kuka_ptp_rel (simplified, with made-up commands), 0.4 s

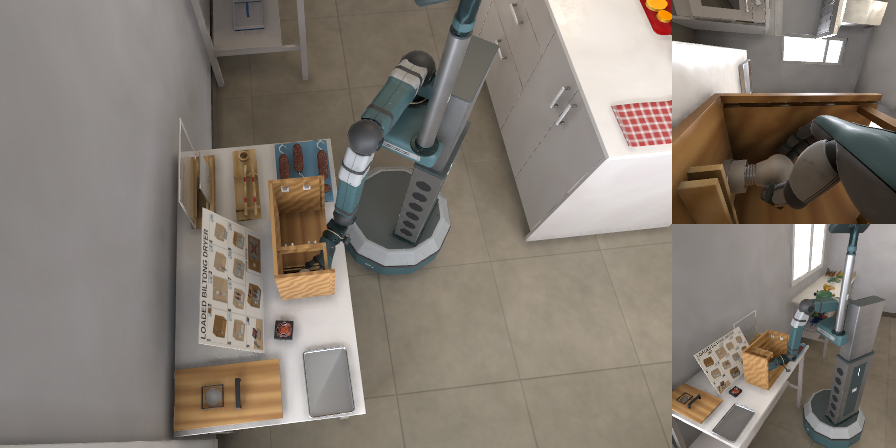R joints -87 74 96 -72 -45, 110 661 865, 47 71 -53, -53 70 47, 44, tips 15 17 125, 21 76 125, 4 76 126. Torso joints 736. Base. Camera -190 1060 2426, 18 -36 -92, -89 -46 1

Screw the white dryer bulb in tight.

PTP_REL {A1 0.67, A2 -4.25, A3 1.26, A4 10.06, A5 11.05}
GRIP(24.2)
SET_thumb({thumb_x 0.0, thumb_y 3.3, thumb_z 0.2})
SET_index({index_x 0.0, index_y -4.9, index_z 0.0})
SET_middle({middle_x 0.0, middle_y -3.5, middle_z 0.6})
